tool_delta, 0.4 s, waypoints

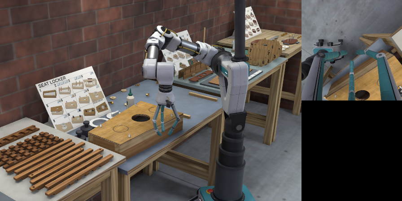R 71 810 1623, 0 100 0, -93 0 36, 36, tips 0 -24 199, 21 12 199, -21 12 199. Base. Camera 971, 0 37 93, 100 -1 0

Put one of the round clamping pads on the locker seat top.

R451540460500500500504t500497500i502502500m498501500 B500500500
